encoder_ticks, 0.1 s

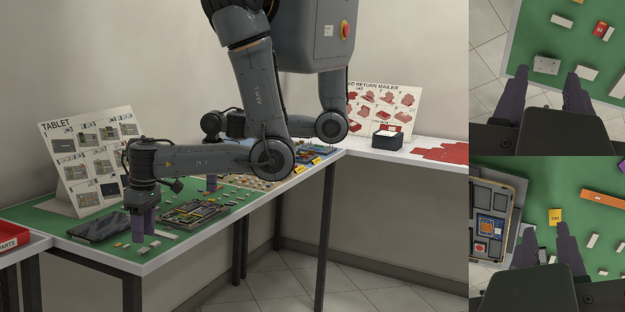R joints -12 4 -18 105 -1 -91 -8, 342 -147 53, 0 0 -100, 46 -89 0, 23. L joints -21 -9 23 112 -67 -90 53, 262 269 54, 0 0 -100, 17 -98 0, 40. Torso joints 638. Base. Camera -557 1192 583, 50 -83 -26, -85 -53 3
1908,2093,1848,3237,2035,1008,1955,23,1812,1948,2305,3325,1281,1028,2654,40,638,0,0,2048

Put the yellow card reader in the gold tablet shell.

1912,2089,1860,3234,2065,1006,1993,23,1812,1948,2305,3325,1281,1027,2654,40,638,0,0,2048
